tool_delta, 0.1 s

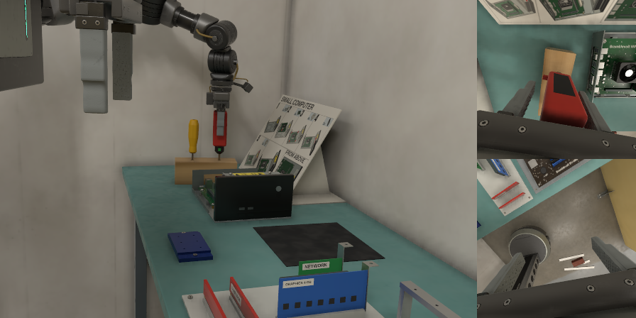R -129 50 509, 0 100 0, 3 0 -100, 110. L -47 244 1518, 0 100 0, 7 0 -100, 68. Base. Camera 411, 1 21 98, 100 -4 0

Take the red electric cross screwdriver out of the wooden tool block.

R500500500 L499501504500500500500 B500500500
